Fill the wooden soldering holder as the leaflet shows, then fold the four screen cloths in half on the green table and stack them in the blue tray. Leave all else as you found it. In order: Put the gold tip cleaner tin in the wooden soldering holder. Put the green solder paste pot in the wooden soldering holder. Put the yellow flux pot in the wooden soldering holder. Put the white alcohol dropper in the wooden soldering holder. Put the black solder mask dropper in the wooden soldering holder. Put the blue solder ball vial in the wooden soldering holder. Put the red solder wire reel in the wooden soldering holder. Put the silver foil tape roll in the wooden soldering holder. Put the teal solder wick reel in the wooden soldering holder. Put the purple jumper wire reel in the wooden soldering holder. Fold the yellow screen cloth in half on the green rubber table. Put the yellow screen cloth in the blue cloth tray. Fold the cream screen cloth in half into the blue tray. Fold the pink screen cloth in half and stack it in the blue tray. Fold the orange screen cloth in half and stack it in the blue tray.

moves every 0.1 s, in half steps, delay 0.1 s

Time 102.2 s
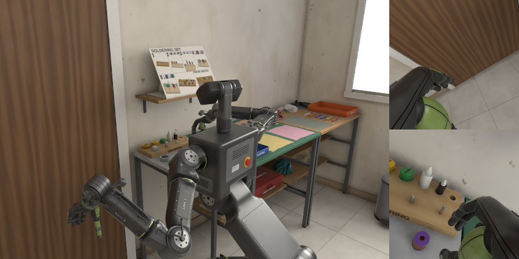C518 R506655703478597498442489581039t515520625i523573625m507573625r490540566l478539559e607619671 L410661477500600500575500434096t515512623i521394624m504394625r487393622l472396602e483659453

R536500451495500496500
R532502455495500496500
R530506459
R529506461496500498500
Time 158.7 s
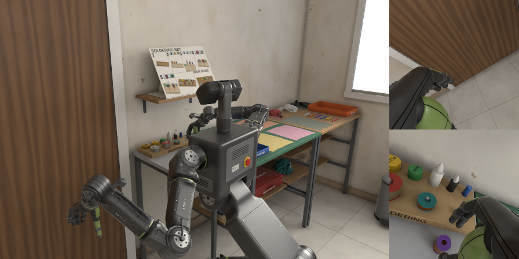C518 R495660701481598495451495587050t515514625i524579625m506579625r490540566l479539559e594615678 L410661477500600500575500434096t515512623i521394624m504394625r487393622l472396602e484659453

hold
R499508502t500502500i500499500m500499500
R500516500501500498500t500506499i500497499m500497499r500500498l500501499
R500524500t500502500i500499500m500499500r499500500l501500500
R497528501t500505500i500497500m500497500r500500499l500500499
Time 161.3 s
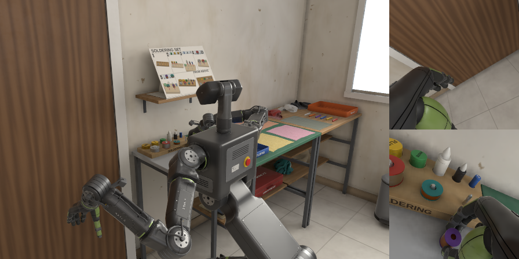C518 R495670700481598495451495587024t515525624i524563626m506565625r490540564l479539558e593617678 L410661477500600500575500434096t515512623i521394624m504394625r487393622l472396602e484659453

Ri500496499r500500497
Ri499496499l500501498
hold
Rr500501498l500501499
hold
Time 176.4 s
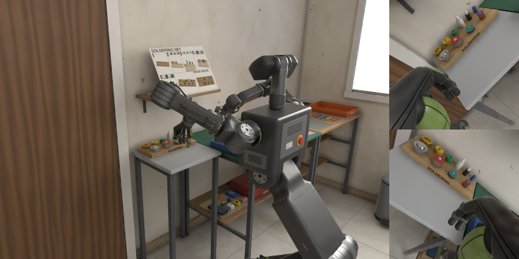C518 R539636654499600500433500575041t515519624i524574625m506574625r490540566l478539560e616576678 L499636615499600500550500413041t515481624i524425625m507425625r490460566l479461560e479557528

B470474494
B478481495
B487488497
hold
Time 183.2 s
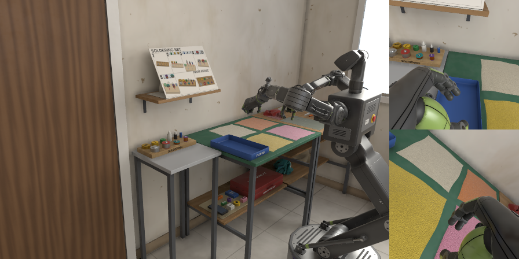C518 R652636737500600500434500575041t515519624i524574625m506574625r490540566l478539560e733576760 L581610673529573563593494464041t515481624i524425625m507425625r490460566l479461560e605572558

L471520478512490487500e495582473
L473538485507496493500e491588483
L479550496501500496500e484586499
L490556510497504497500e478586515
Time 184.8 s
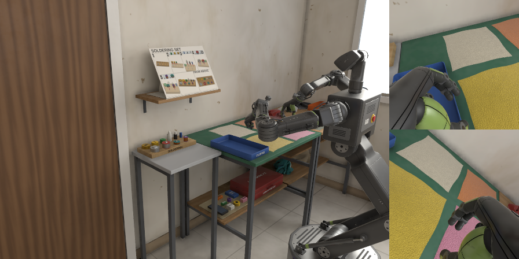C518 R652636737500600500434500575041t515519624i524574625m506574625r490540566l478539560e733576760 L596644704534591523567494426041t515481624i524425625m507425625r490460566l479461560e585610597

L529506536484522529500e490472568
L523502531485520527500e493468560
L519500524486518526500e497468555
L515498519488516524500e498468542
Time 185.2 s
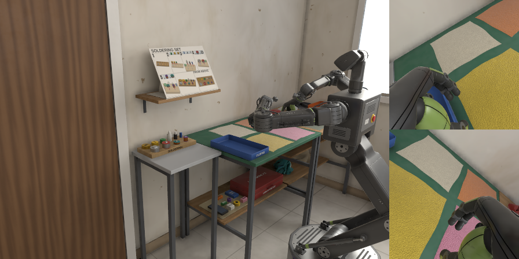C518 R652636737500600500434500575041t515519624i524575625m506574625r490540566l478539560e733576760 L600646710517598508556498417041t515481624i524425625m507425625r490460566l479461560e583604610

L510496515489512523500e501470542
L507496513492510520500e502474535
L504496510492508517500e502482527
L502494507495506514500e502482521
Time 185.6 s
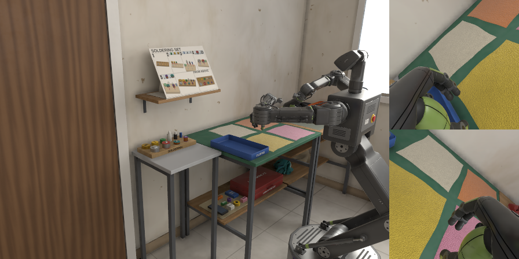C518 R652636737500600500434500575041t515519624i524574625m506574625r490540566l478539560e733576760 L601645712503600501549499413041t515481624i524425625m507425625r490460566l479461560e583598617

L502498504496504510500
hold
hold
L501496499
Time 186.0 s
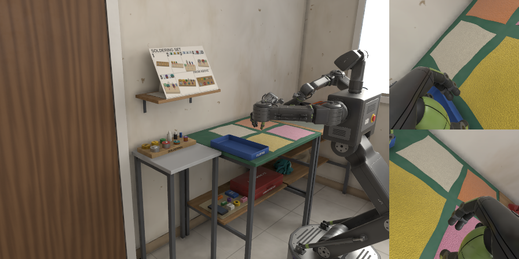C518 R652636737500600500434500575041t515519624i524575625m506574625r490540566l478539560e733576760 L601645713500600500548500412041t515481624i524425625m507425625r490460566l479461560e584597619

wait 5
L504498498
hold
hold
hold
R493512504500502500500t500497500i500503500m500503500 L503508500t500502500i500497500m500497500
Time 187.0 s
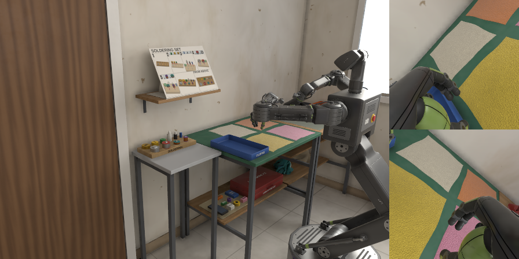C518 R652636737500600500434500575041t515519624i524574625m506574625r490540566l478539560e733576760 L601645713500600500548500413041t515481624i524425625m507425625r490460566l479461560e584597619

R483530512500506500500 L503520500
R475546520500508500500t500498500 L501532501t500502500i500498500
R468556525500510500500 L501538501
R465562528501512501500 L504542501
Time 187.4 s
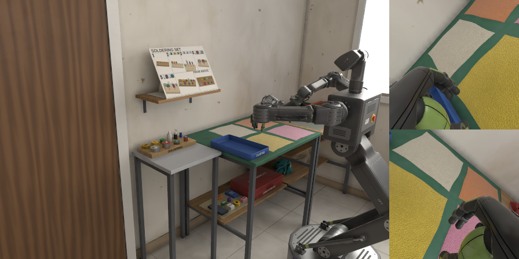C518 R647644741500600499438501578046t515516624i524577625m506577625r490540566l478539560e727581760 L601651713500600500548500412045t515483624i524423625m507423625r490460566l479461560e584600620

R467560526501510501500 L504544501501502501500e502516504
R471558522501508501500 L504542501
R476558519500508500500 L504542501
R483556514 L504542501
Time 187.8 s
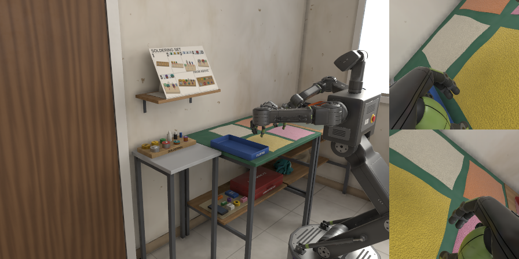C518 R639659747500600499444501583046t515516624i524577625m506577625r490540566l478539560e720589760 L602661714500600500548500412046t515483624i524423625m507422625r490460566l479461560e584604621

R490552510 L504540501
R496540504501500501500 L503532500
R499526501 L503522500
hold
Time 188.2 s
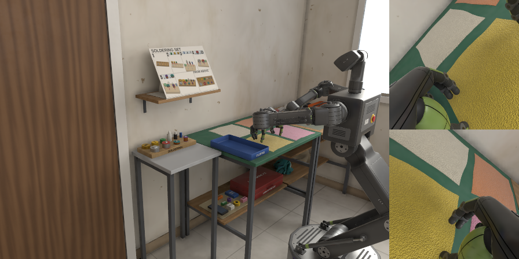C518 R638668748500600500445500583046t515516624i524577625m506577625r490540566l478539560e718595759 L602669714500600500548500412046t515483624i524423625m507422625r490460566l479461560e585608621

R501502501
L501498499
hold
R501498499 L501500499
R501504499 L501506499
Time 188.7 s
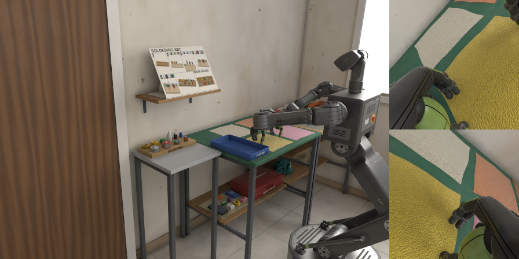C518 R637669749500600500445500583046t515516624i524577625m506577625r490540566l478539560e718595759 L602669714500600500548500412046t515483624i524423625m507422625r490460566l479461560e585609622

R501512499 L501514499
R501516499 L501518499
R501514499 L500518500
R501510499 L500512500
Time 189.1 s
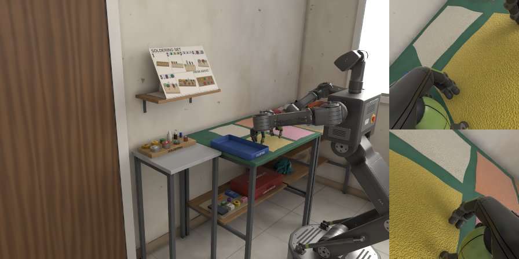C518 R637672749500600500445500583046t515516624i524577625m506577625r490540566l478539560e717597759 L602673714500600500548500412046t515483624i524423625m507422625r490460566l479461560e585611622

R501506499 L501508499
L503506500
Ri500500501 L501508499
L501508499
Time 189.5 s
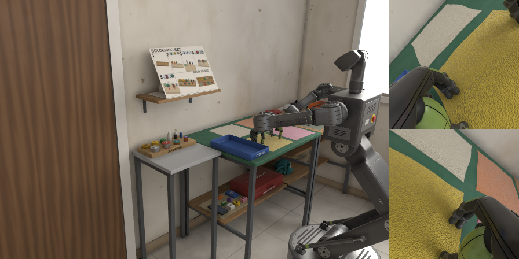C518 R637672749499600500445500583046t515516624i524577625m506577625r490540566l478539560e717597759 L602674714500600500548501412046t514483624i524423625m507422625r490460566l479461560e586612622

hold
hold
Ri500501500m500501501 L500506497t502501500
Rt501501500 Lm499500500
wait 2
Rt501505500i500495500m500495500 Lt501496500i500505500m500505500
R504504498
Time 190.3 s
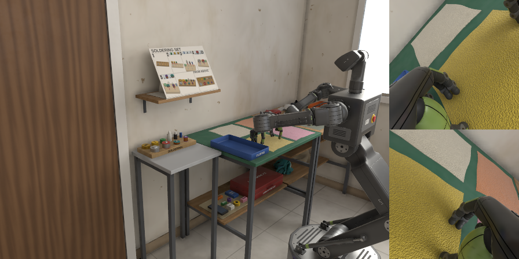C518 R637672749499600500445499583046t515516624i524577626m506577625r490540566l478539560e717597759 L602674714500600500548500412046t514484624i524423625m506423625r490460566l479461560e586612622

Rt500505500i500494500m500495500 Li500505500m500505500
Rt500505500i500494500m500495500 Lt501495500i500505500m500505500
Ri500494500m500499500 Lm500506500
Rt500505500i500493500 Lt501499500i500505500
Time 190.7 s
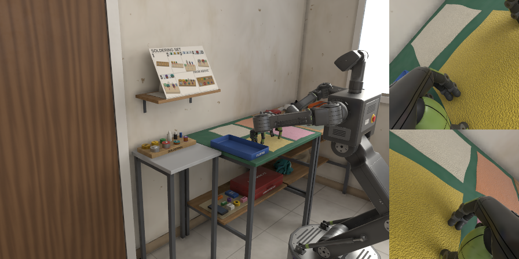C518 R637672749499600501445499583037t515521625i524572626m506574626r490540566l478539560e717597759 L602674714500600500548500412041t514484624i524430625m506426626r490460566l479461560e585612622

R504506496t500505500i500493500 Li500505500m500501499
Rt500505500i500497499 L503506497i500505500
Rt500505500 Li500505500
Rt500505500 Li500505500
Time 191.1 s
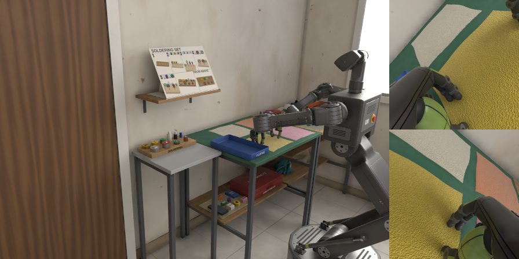C518 R637672749499600501445499583032t515526625i524571626m506574626r490540566l478539560e717597759 L602674714500600500548500412038t514484624i524435625m506427625r490460566l479461560e586612622

Rt500505500 Li500506499
R503504497t500506500 Lt501498500i500502499
Rm500499500 Lt501487499i499506498m500505499l500500499
Rt500507499 Lt502477496i498509497m500510497r500500497l500500497
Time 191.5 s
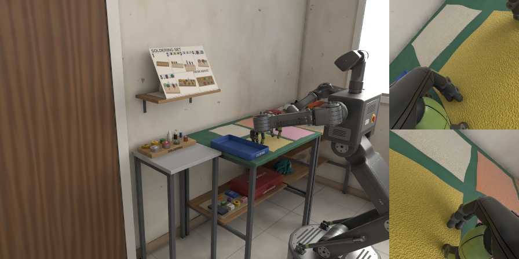C518 R637672748499600500445500583028t515529625i524569625m506576626r490540566l478539560e717597759 L602674714500600500548500412035t514483624i524439625m506428625r490460566l479461559e586612622

Rt500508499 Lt503469492i498513496m500513496l501500497
Rt501504499 L499506501t503472492i498511497m500510497r500500497l501499497
R500498500t502514496i499494499m500493499r500500499l501501498 L500498500500500500500t499507503i501496503m500498503r500500503l500500503
Rt503525491i498489497m500488497r500500497l501500497 Lt499510505i502496503m500498504
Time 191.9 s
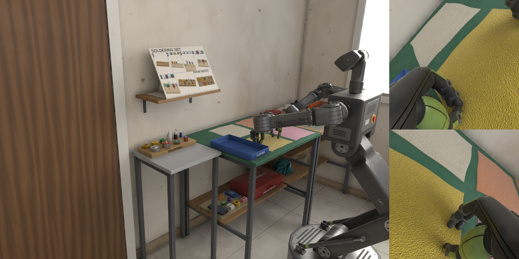C518 R637672748500600500445500583021t515534624i524567625m506574625r490540566l479539559e717597759 L602675714500600500548500412000t515460620i522450622m506440622r490460563l479460557e586612622

Rt503527488i498487496m500486495l501500497 L501498499t500507504i502497503m500499503
Ri499490497m500490496r500500497l500500497 Lt500500502i501500502m500502502
Rt501510496m500495499r500500497 Lt500498501i500502501m500503501
R503498500i499492498r500500497l501500498 L503502497t500496500i500503500m500504500
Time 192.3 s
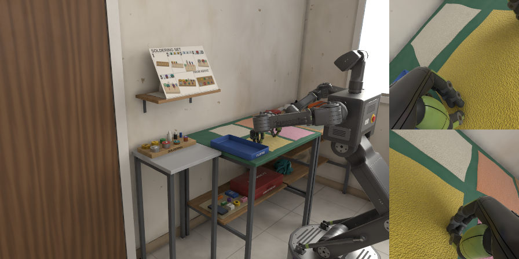C518 R637672748500600500445500583000t516553617i523560623m506561621r490540562l479539556e717597759 L602674714500600500548500412006t515465624i523449625m506440625r490460566l478461560e585612622

Rt502509496i499491497m500497499r500500497l501501498 Lt500495500i500504499m500505500
Rt499489507i501500502m500501504r500500505l500500505 Lt500495500m500501500
Lt500496500
Rt499492505i500498501m500499503 Lt500495500
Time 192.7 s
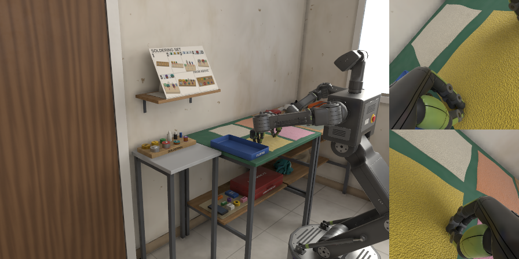C518 R637672748500600500445500583000t515546624i524560625m506561625r491540565l479539559e717597759 L602674714500600500548500412000t515461625i524452625m506441626r490460566l478461560e585612622

Rt500501501i500495500m500495500l500500501 Lt500494500
R500494500t500504500i500494500m500494500 L503498497t500493500
R500484503i500494500m500494500 L501486499499500499500t501493499i500499500
R500478503501500501500i500494500m500494500 L500478500497498500500t502488496i498504499m500506498r500499499l501500499
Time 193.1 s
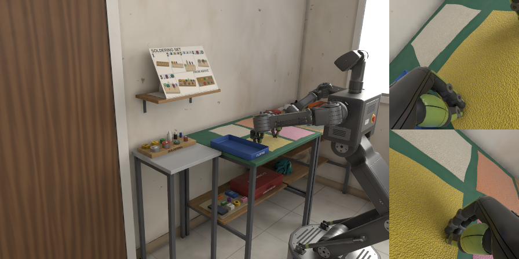C518 R637671748500600500445500583000t515545625i524555626m506556626r491540566l479539560e717596759 L603674714500600500548500412000t514458626i524451625m506442626r490460566l478461560e585611622

Ri500493499m500494499 Lt503477491i496512496m499512495r500500497l501500497
Ri499493498m500493499 L504492498500500500500t504471486i494517493m499515493
Rt500504499m500495499 Lr500500497l501500497
Rt500500499i499500500m500499499 Lt501505501i499497501m501500501r500500497l500500498
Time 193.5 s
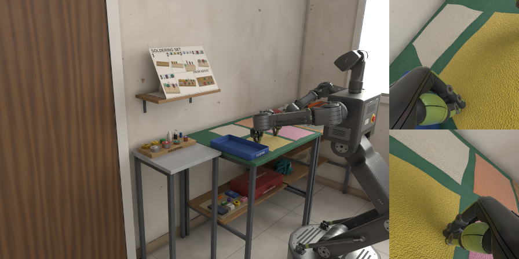C518 R637669749499600500445499583000t515543626i525550626m507552627r491540566l479539560e718595760 L602671714500600499548499412000t514451624i525454624m506446624r490460563l479461557e585610622

Lt502491495i497501499m500507498r500500497l500500498
Rm500499499 Lt502490495r500499498l500499498
Rt500503498i499498499m500498499 Lt503487494i498505498m499508497r500499497l501499498
Rl500500499 Lt503490495i499502499m499507497l500500498
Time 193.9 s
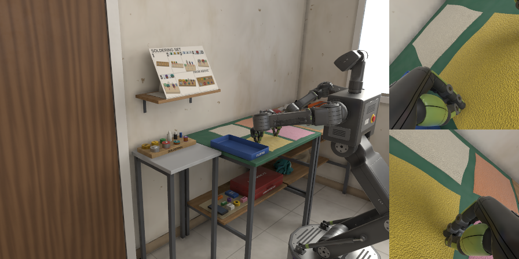C518 R637669749499600500445499583000t515542625i524551626m507552626r491540566l479539560e718595760 L602671714500600499548499412000t514452623i524452625m507446626r490460560l479460554e585610622

Rt501504499r499500499 Lt502503500i502491503m499499500r500501501l501501499
Rt501505499m499497499r499500498l500500498 Lt500523504i503468505m499479504r500506520l503505510
Lt499544503i502453502m499464504r498482554l502499537
Rm500498499r500501498 Lt500550500i497456496m498456500r496444559l496469553
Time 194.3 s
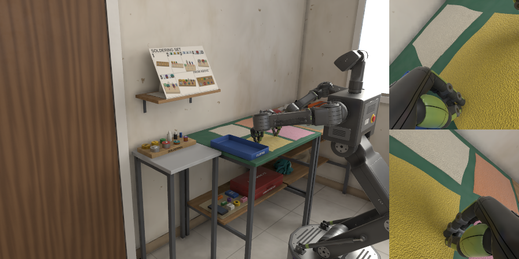C518 R637669749499600500445499583000t515542625i524551626m506551626r490540564l479539558e718595760 L602671714500600499548499412019t514466626i527430629m505433629r490466573l481464561e585610622

Lt501535497i497478496m498471497r498436536l487435536
Lt502519496i496486496r500458508l492439510
L501498499t501509497i498491497m500493497r501484499l500467493
Lt500505499m500496499r500490499l501490495
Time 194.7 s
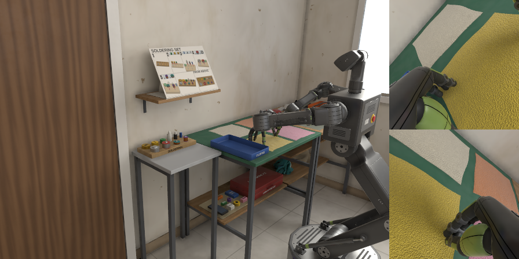C518 R637669749499600500445499583000t515542625i524551626m507551626r490541563l479539558e718595760 L602671714500600499548499412096t515509624i523398626m503397627r488402623l471402606e585610622

Lt500502500i499498499l501495497
Rr500500501
hold
Rt500503499i500501500 Lm500500499
